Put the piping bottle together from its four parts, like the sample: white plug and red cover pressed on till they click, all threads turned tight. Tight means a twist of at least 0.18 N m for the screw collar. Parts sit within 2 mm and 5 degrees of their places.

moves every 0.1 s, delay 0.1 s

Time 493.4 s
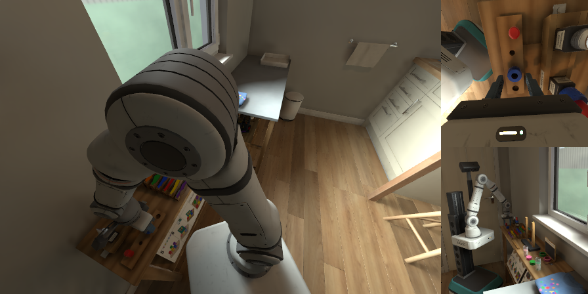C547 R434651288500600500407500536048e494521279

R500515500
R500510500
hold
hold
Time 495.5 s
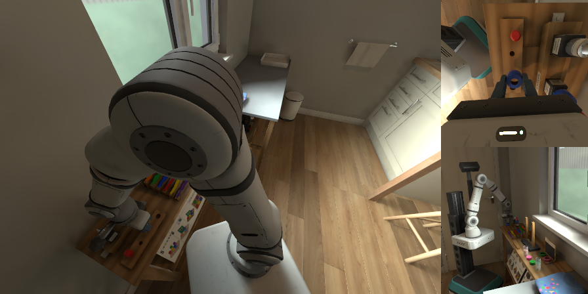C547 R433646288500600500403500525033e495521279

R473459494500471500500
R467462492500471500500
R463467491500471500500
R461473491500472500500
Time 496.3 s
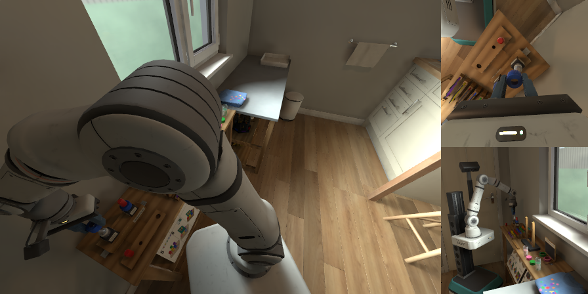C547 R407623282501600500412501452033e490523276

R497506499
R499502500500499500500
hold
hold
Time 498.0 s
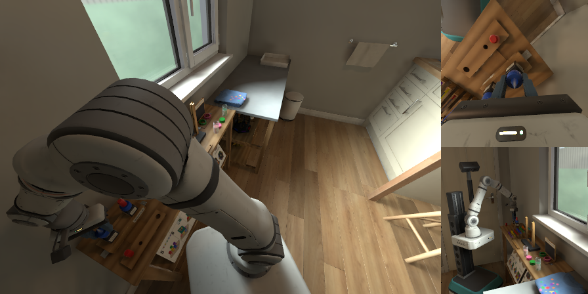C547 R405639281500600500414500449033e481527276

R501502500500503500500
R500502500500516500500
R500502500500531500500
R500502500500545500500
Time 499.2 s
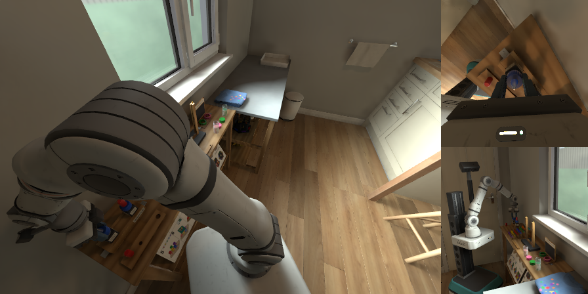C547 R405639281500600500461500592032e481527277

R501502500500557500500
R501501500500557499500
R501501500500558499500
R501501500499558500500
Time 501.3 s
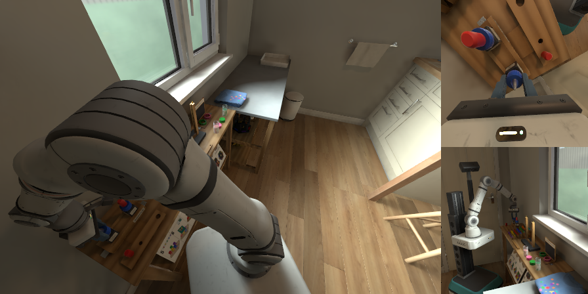C547 R406640281500600500562500422040e481527276

hold
hold
R500499500500492500500
R500499500500478500500
R500500500500463500500
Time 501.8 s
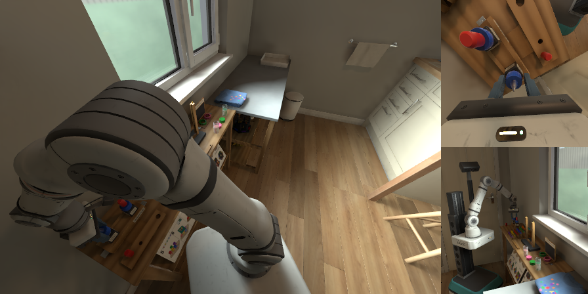C547 R406640281500600500565500424040e481527276

R500500500500452500500
R500500500500447500500
R500500500500446500500
R500500501500446500500
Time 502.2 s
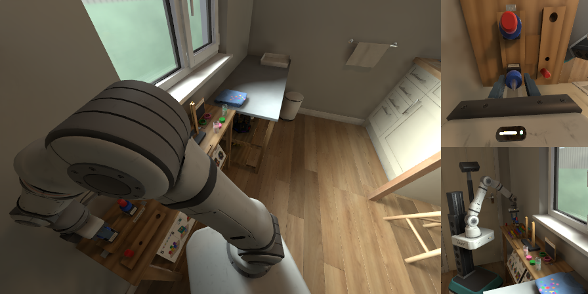C547 R406640281500600500599500487040e481527277

R500500501501446500500
R500500500501445500500
R500500499500445500500
R500500500500445500500
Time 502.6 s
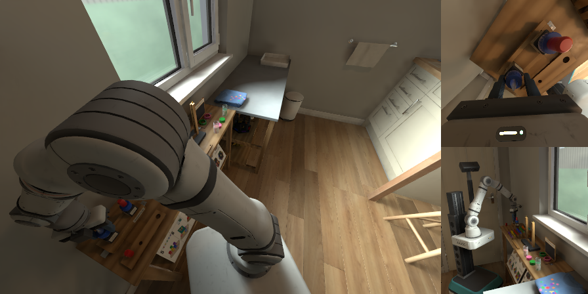C547 R405640281500600500585500552040e481527277

R500499500500446500500
R500499500500446500500
R500500500501445500500
R500500500501445500500
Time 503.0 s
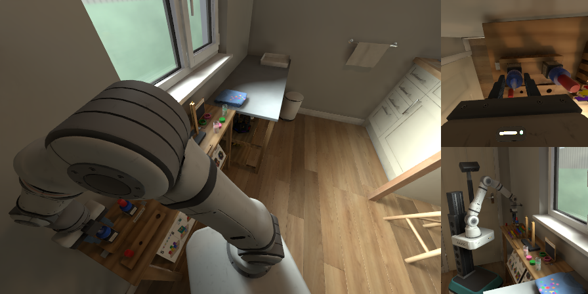C547 R405640281500600500514500599040e481527277

R500500500500446500500
R500500500500446500500
R500500500500445500500
R500500500501445500500
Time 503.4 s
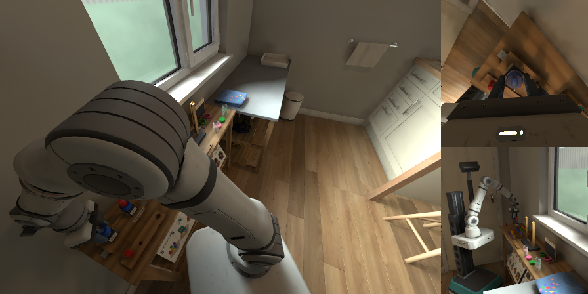C547 R405640281500600500449500586040e481527277

R500500500501446500500
R500500500500446500500
R500500500500445500500
R500500500500450500500
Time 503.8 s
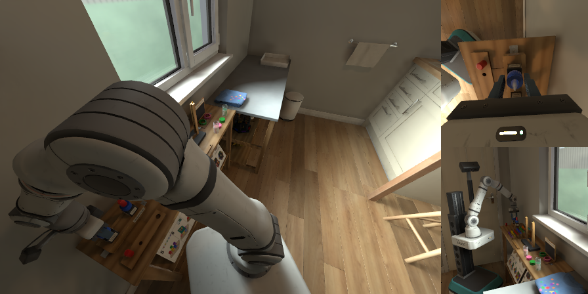C547 R405640281500600500401500515040e480527277

R500500500500459500500
R500499500500473500500
R500499500500487500500
hold
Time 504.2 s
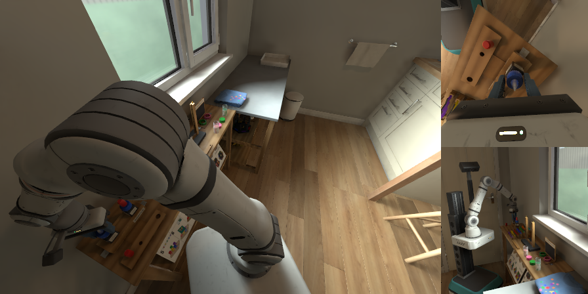C547 R405640281500600500406500466040e480527277

R500500500
R500500500500500500460
hold
hold
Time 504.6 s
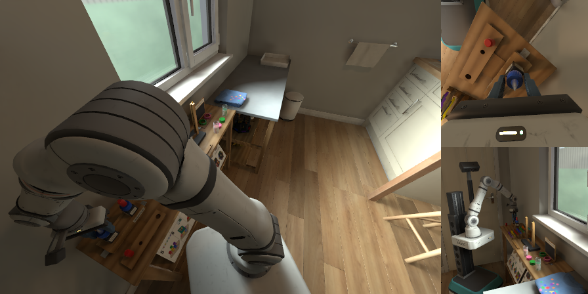C547 R405640281500600500407500463033e480527277

hold
hold
hold
R501500500500509500500
R501500500500523500500
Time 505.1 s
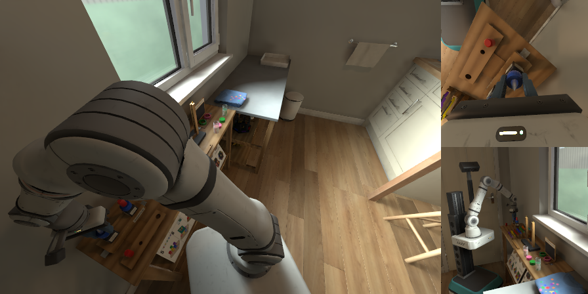C547 R405640281500600500406500467032e481527276

R501500500500537500500
R501500500500547500500
R501501500500553499500
R501501500500555499500
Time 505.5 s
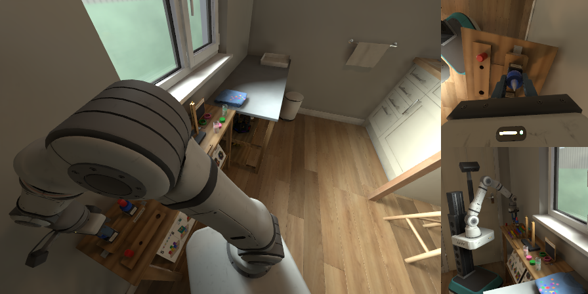C547 R405640281499600500402499519032e481527276

R501501500499555499500
R501501500499554500500
R501501500500554499500
R501501500500555499500
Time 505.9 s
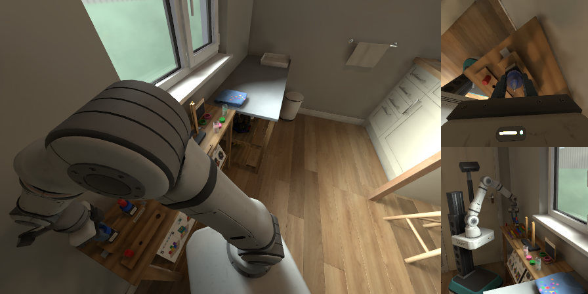C547 R405640281499600500452499588032e481527276

R501501500499555499500
R501501500499555500500
R501501500499555499500
R501501500500554499500
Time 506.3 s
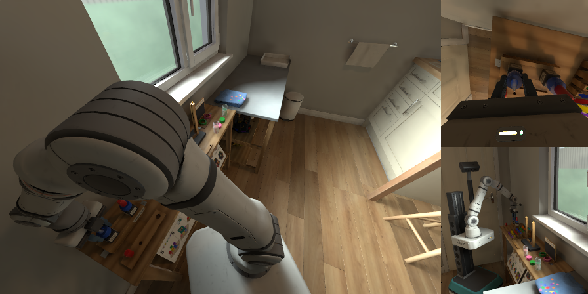C547 R405640281500600500529500596032e480527277

R501501500500554499500
R501501499500555500500
R501501499499555500500
R501501499499555500500
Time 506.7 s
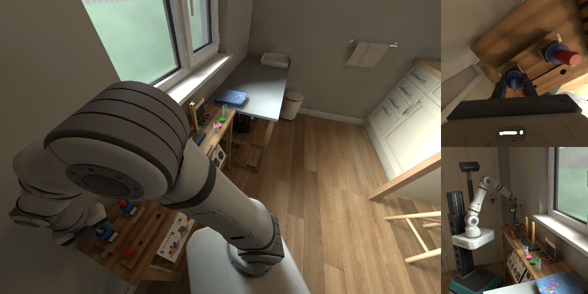C547 R405640281500600500588500548032e480527276

R501501500499554500500
R501501500499554500500
R501501500499555500500
R500501499499555499500
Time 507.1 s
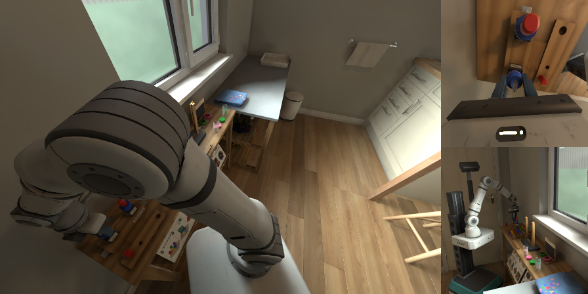C547 R405640281499600500596501472032e481527277

R500501499500550499500
R500501500500541500500
R501500500500528501500
R501500500500513500500
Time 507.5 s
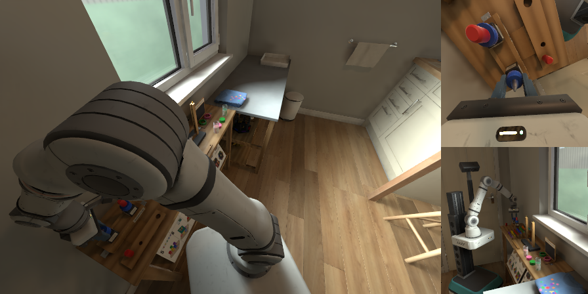C547 R405640281500600500567500426032e480527277

hold
hold
R500500500499500500510
R500500500500500500509
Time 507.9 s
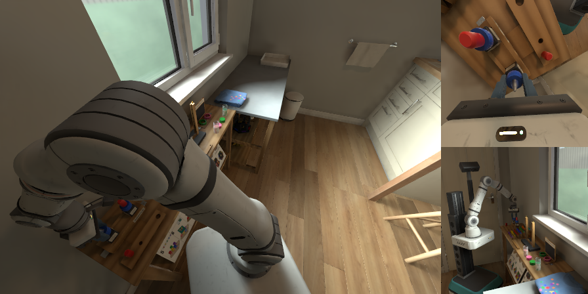C547 R405640281500600500562500421032e481527276

hold
hold
R500500500500497500500
R500500500500484500500
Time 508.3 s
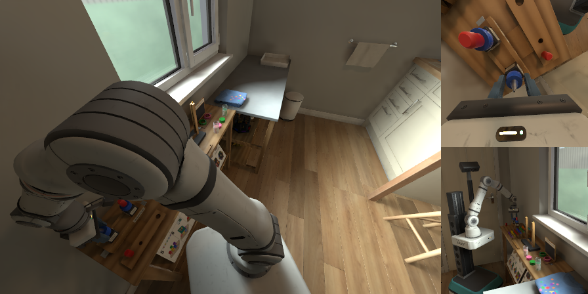C547 R405640281500600500562501422041e480527276

R500500500500470499500
R500500500500457499500
R500500500500450500500
R501500500500446500500
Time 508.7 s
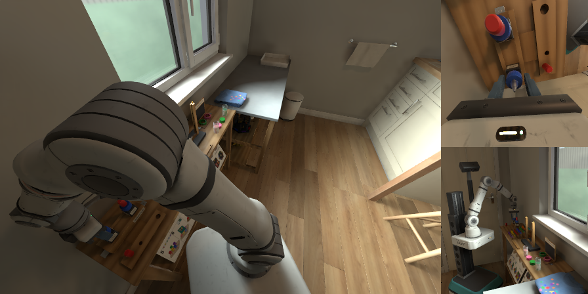C547 R405641281500600500591500458041e480527277

R500499500500445500500
R500500500500445500500
R500500500500446500500
R500500500500446500500
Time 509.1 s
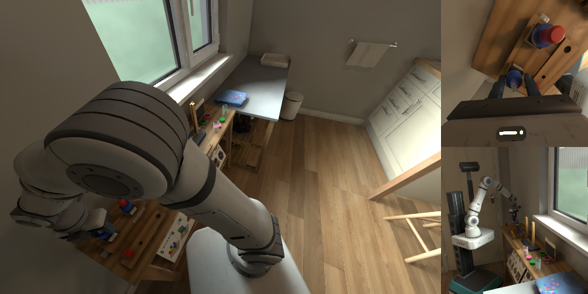C547 R405641281500600500594500535041e480527277

R500500500500445500500
R500500500500445500500
R500500500501446500500
R500499500501446500500
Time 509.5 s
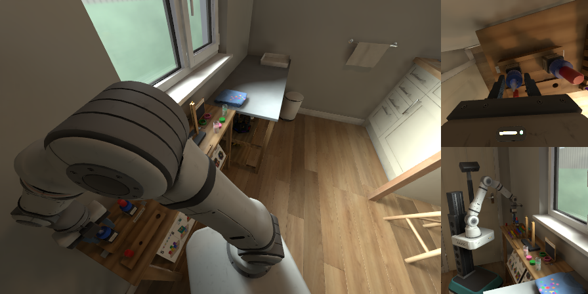C547 R405640281500600500542500591041e480527277

R500500500500445500500
R500500500500445500500
R500500500500446500500
R501499500501446500500
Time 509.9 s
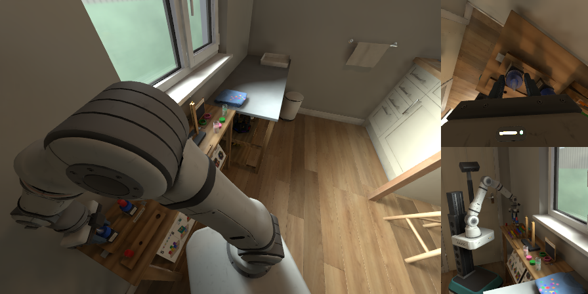C547 R405641281500600500466500594041e480527277

R500499500501445500500
R500500500500445500500
R500500500500445500500
R500500500500446500500
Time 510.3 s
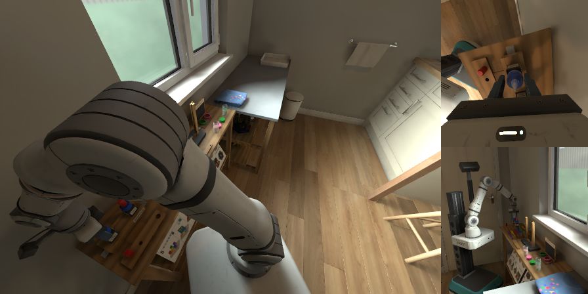C547 R405640281500600500409500543041e480527277

R500500500501447500500
R500500500500455500500
R500500500500465500500
R500500500500480500500
